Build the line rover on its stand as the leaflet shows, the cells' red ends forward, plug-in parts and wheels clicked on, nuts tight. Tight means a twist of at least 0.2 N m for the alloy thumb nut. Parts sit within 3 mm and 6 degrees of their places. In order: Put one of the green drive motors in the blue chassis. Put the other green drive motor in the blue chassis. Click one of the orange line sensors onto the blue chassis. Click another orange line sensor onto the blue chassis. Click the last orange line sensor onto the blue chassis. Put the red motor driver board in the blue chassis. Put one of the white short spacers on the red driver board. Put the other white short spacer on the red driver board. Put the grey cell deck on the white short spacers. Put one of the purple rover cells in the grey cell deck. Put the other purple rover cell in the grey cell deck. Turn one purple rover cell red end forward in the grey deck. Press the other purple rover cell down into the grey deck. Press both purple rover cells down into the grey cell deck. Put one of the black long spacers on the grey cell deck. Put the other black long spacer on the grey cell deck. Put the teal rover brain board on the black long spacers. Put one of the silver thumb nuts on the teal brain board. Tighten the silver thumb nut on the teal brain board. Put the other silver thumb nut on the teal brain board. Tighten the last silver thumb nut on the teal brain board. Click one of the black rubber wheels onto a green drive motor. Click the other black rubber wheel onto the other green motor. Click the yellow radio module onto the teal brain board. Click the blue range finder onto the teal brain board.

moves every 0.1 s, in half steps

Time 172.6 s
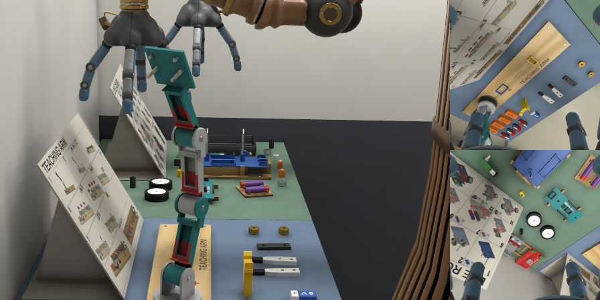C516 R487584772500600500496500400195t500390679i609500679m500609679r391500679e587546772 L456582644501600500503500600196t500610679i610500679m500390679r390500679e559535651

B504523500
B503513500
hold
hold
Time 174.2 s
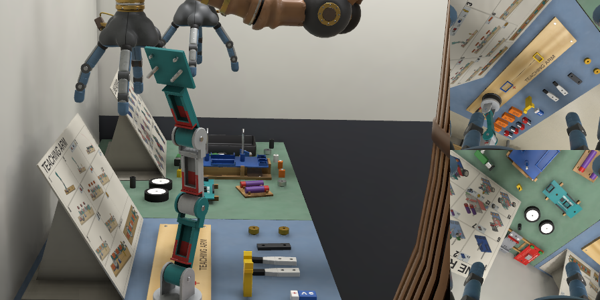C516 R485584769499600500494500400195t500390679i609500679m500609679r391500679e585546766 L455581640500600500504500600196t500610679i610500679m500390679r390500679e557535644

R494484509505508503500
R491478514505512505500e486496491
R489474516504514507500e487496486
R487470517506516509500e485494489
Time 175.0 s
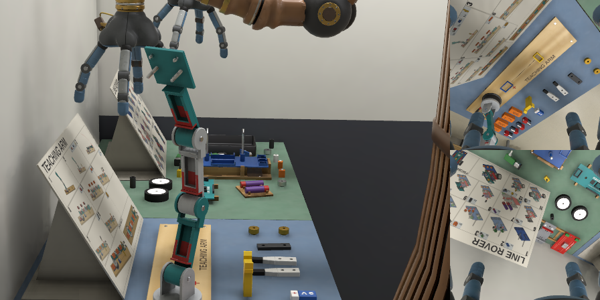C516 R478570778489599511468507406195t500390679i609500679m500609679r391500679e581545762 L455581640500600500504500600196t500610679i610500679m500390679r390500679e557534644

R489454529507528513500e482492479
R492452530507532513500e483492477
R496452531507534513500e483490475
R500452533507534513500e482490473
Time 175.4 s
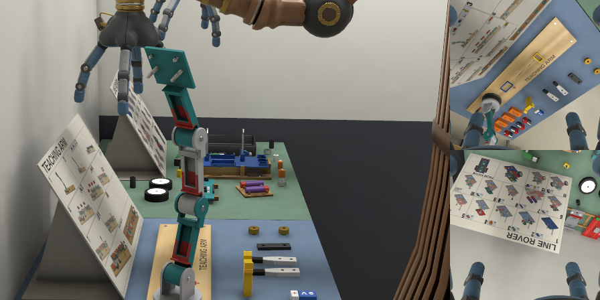C516 R476560785483597518445506417195t500390679i609500679m500609679r391500679e578543757 L455581640500600500504500600196t500610679i610500679m500390679r390500679e557534644

R503450534507536513500e482490471
R505448536505538513500e479488467
R507444535503538516500e476486462
R507438535501538516500e473480457
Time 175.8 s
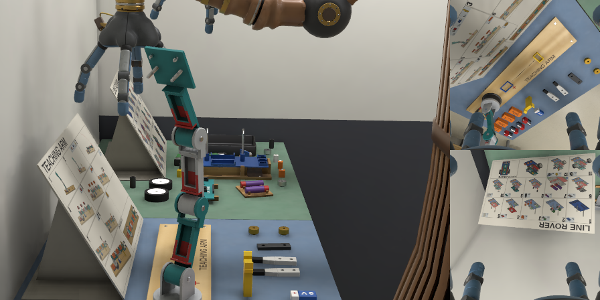C516 R477548793478594526423500437195t500390679i609500679m500609679r391500679e575542750 L455581640501600500504500600196t500610679i610500679m500390679r390500679e557535644

R505432536499536516500e463474450
R505430534497532517500e458468445
R504432530495528517500e456462442
R505436525493524516500e454456442
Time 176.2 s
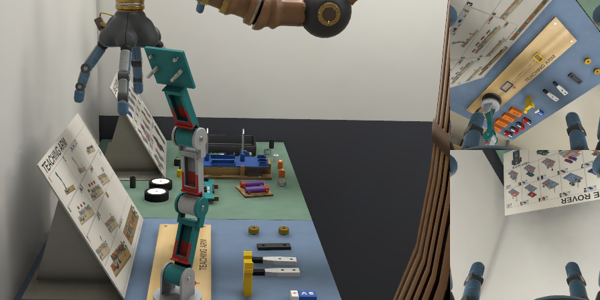C516 R477533801472592528411486457195t500390679i609500679m500609679r391500679e567535739 L455581640500600500504500600196t500610679i610500679m500390679r390500679e557535644

R506444521493520514500e456456446
R509452516492518512500e459454447
R513462514492516510500e463454448
R515470511491514508500e468454451
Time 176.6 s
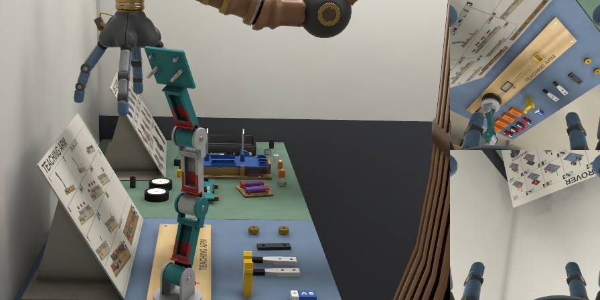C516 R479524804467591526408475470195t500390679i609500679m500609679r391500679e559526728 L455581640500600500504500600196t500610679i610500679m500390679r390500679e557535644

R518476509491512506500e470454453
R521482504491512506500e474454454
R523490502491512504500e479456457
R522494498490510502500e482458461
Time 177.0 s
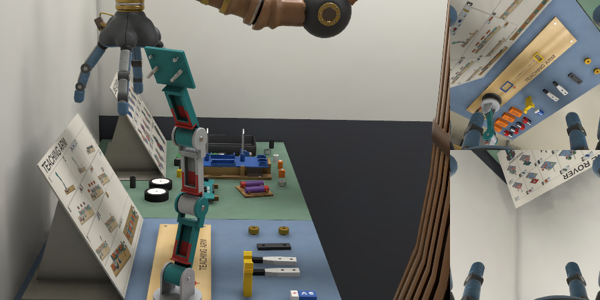C516 R483521804466591521407469481195t500390679i609500679m500609679r391500679e553516717 L455581640500600500504500600196t500610679i610500679m500390679r390500679e557535644

R524498497492510500500e484460462
R524502495492508500500e485462466
R523504493492508500500e490466469
R521504492491506498500e491468473
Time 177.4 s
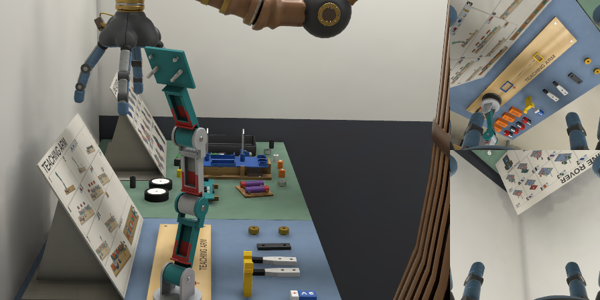C516 R488522802466593517406468489195t500390679i609500679m500609679r391500679e551508709 L455581640500600500504500600196t500610679i610500679m500390679r390500679e557535644

R519504492493506497500e492472479
R517506494494504499500e492476481
R515506495496504499500e495480485
R513504495496504499500e496486491
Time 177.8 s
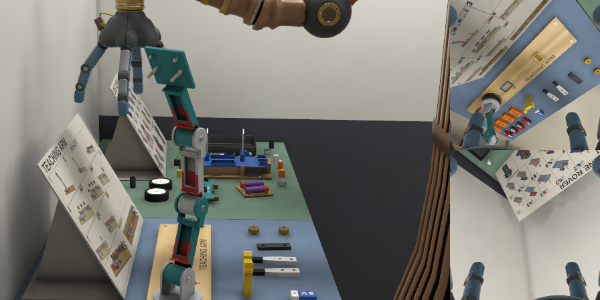C516 R491523800467593514405468493195t500390679i609500679m500609679r391500679e550503705 L455581640500600500504500600196t500610679i610500679m500390679r390500679e557535644

R509500496498502498500e495490495
R506500501e496494499
hold
hold
hold
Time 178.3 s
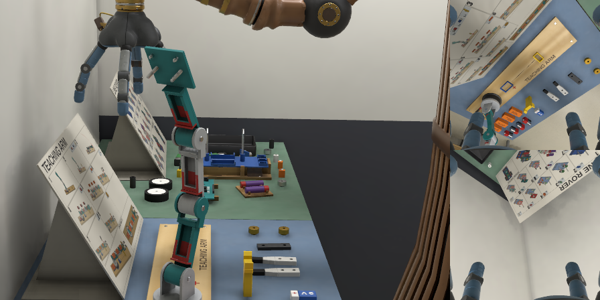C516 R491523800468594514405469494195t500390679i609500679m500609679r391500679e550502704 L455581640500600500504500600196t500610679i610500679m500390679r390500679e557535644

hold
hold
R504498501
hold
R504498501
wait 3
L499494504
L494488511500504502500
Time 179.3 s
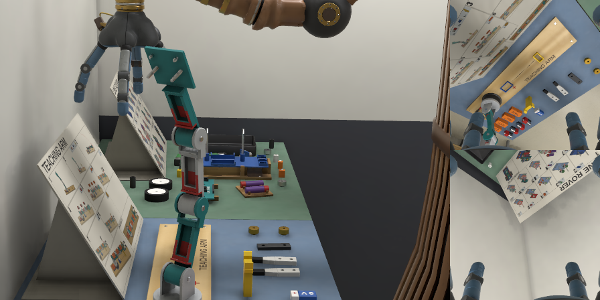C516 R492523800468594514405469494195t500390679i609500679m500609679r391500679e550502704 L455581640500600500504500600196t500610679i610500679m500390679r390500679e557534644

L488480521501508504500
L482472530501510506500e483488495
L475462540502514508500e480486492
L472456544502516510500e476482495
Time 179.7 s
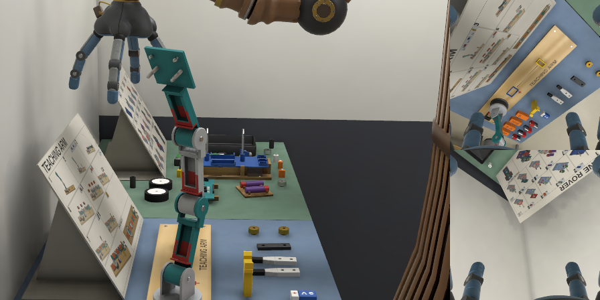C516 R492523800468594514405469494195t500390679i609500679m500609679r391500679e550502704 L450575647496600501512499599196t500610679i610500679m500390679r390500679e554533644

L470450555504520511500e473480497
L468444564504524511500e471478496
L470438571502526512500e466476495
L472434575503528514500e466472493
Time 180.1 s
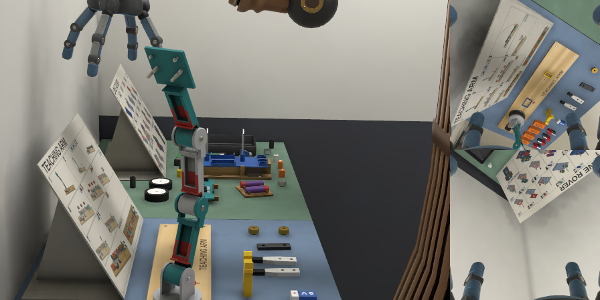C516 R492523800468594514405469494195t500390679i609500679m500609679r391500679e550502704 L443564660488599504529499596196t500610679i610500679m500390679r390500679e549529643

L477434580503530514500e466470493
L483434585502532512500e464468491
L491436587502536510500e463468489
L497438588500538510500e463466487
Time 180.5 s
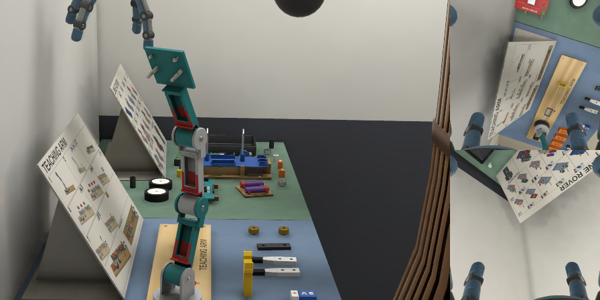C516 R492523800468594514405469494195t500390679i609500679m500609679r391500679e550502704 L438549679481598509552502585196t500610679i610500679m500390679r390500679e542523641

L506444589498538511500e465466487
L515452585498538509500e467464486
L523460583497538505500e466462484
L532468575496538503500e466462484
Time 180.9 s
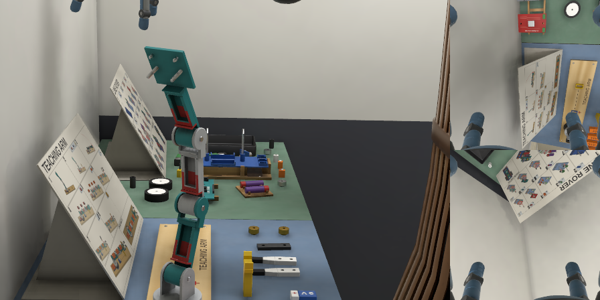C516 R492523800468594514405469494195t500390679i609500679m500609679r391500679e550502704 L441539698478597512574509566196t500610679i610500679m500390679r390500679e535516638

L538478568494538501500e470464484
L542488559494536499500e472464481
L547498552493534497500e474464481
L549504541491532496500e476466482
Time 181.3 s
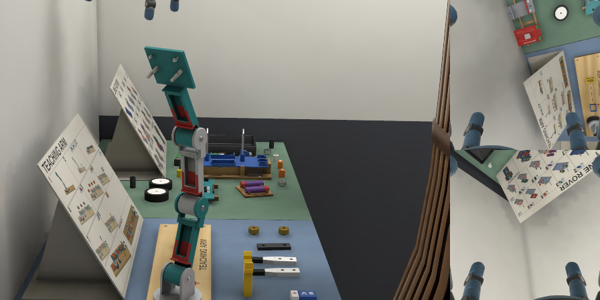C516 R492523800468594514405469494195t500390679i609500679m500609679r391500679e550502704 L450536712480597511589513543196t500610679i610500679m500390679r390500679e530509634

L549510533491532494500e478468482
L550516525490530492500e480468482
L550520514490526492500e482470483
L549522509490522492500e485474485
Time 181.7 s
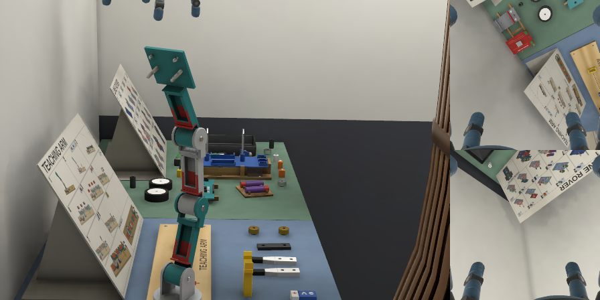C516 R492523800468594514405469494195t500390679i609500679m500609679r391500679e550502704 L461540717486599506597512520196t500610679i610500679m500390679r390500679e526503630

L544522503492520491500e485476487
L538520498492518491500e487478488
L534518495492514491500e490480492
L532516496494510493500e491482494
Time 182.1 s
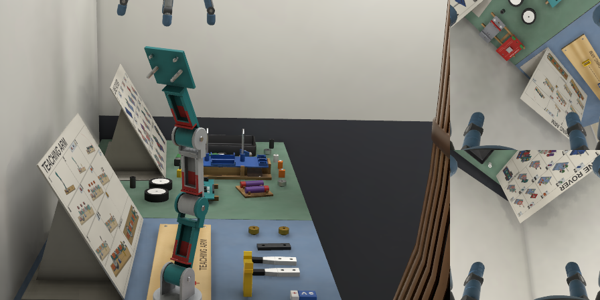C516 R492523800468594514405469494195t500390679i609500679m500609679r391500679e550502704 L469545716492600501599508506196t500610679i610500679m500390679r390500679e524499626

L525512495495508495500e493486495
L518508496495506495500e494490499
L512506498497504496500e494492501
hold
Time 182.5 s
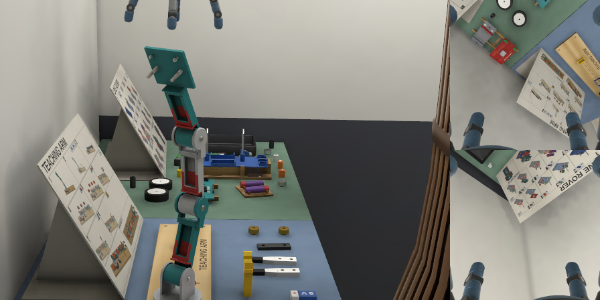C516 R492523800468594514405469494195t500390679i609500679m500609679r391500679e550502704 L473548715495600498600505501196t500610679i610500679m500390679r390500679e523497625

hold
hold
hold
L504498501
L506496501
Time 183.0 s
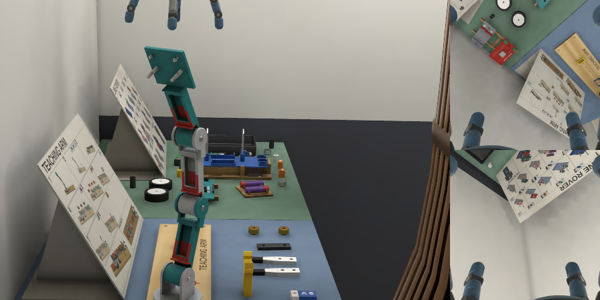C516 R492523800468594514405469494195t500390679i609500679m500609679r391500679e550502704 L473548715495600498600505501196t500610679i610500679m500390679r390500679e523497625

hold
L504498499
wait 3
R504504501 L502504502
R504510501e496510503 L502510502e499510504
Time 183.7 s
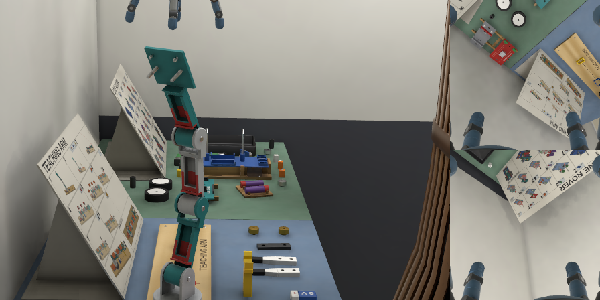C516 R492524800468594514405469494195t500390679i609500679m500609679r391500679e550502704 L473548715495600498600505501196t500610679i610500679m500390679r390500679e523497625

R502518502e495518503 L504518499e496518503
R502524500e495524503 L504524499e496524503
R502530500e496530503 L502528500e499530504
R502536500e496536503 L502536502e499536504
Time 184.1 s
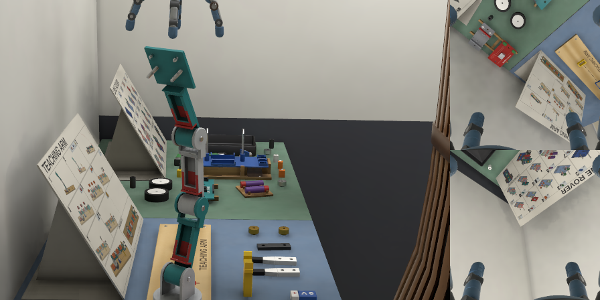C516 R492529800468594514405469494195t500390679i609500679m500609679r391500679e550508704 L473554715495600498600505501196t500610679i610500679m500390679r390500679e523503625

R504542501e498542502 L502542502e499540504
R504548501e500544502 L504548501e501544504
R504548501e500544502 L504548499e500544502
R502544500e498544502 L504544499e498542502
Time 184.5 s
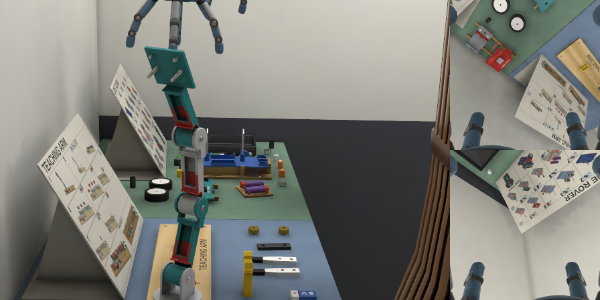C516 R492540800468594514405469494195t500390679i609500679m500609679r391500679e550518704 L474564715495600498600505501196t500610679i610500679m500390679r390500679e523513625

R502542500e498542502 L502542500e499542504
R502540500e498540502 L502540502e499540504
R504540499e498540502 L504540501e498538502
R504540499e496540503 L504540499e498538502
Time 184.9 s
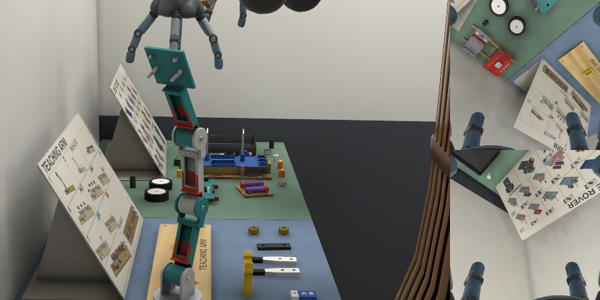C516 R492550800468594514405469494195t500390679i609500679m500609679r391500679e551528704 L474574715495600498600505501196t500610679i610500679m500390679r390500679e523522625

R504538501e495538503 L502536500e498538502
R502538502e496538503 L502538500e499538504
R502538500e496538503 L502538502e499538504
R502540500e498540502 L504540501e499540504
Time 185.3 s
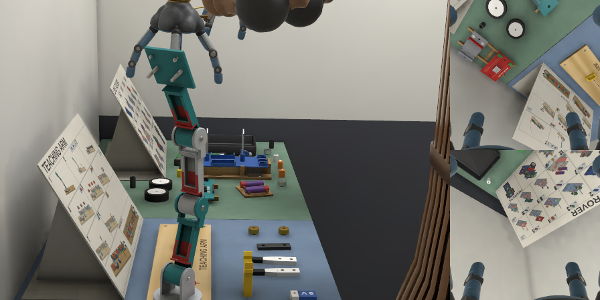C516 R492559800468594514405469494195t500390679i609500679m500609679r391500679e551537704 L473583715495600498600505501196t500610679i610500679m500390679r390500679e523531625

R502540502e496540503 L504538499e498538502
R504538501e496538503 L502538500e498538502
R504536499e496538503 L502536500e497538505
R502540500e496540503 L502540502e499540504
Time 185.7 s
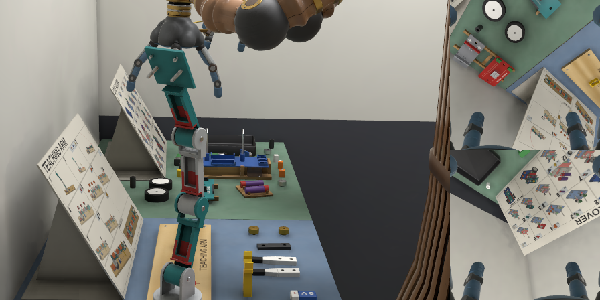C516 R492568800468594514405469494195t500390679i609500679m500609679r391500679e551546704 L474592715495600498600505501196t500610679i610500679m500390679r390500679e523540625

R502540502e496540503 L502540502e498540502
R502540502e496540503 L504540501e498540502
R502538500e496540503 L504538499e498538502
R504540499e498540502 L502540500e498540502
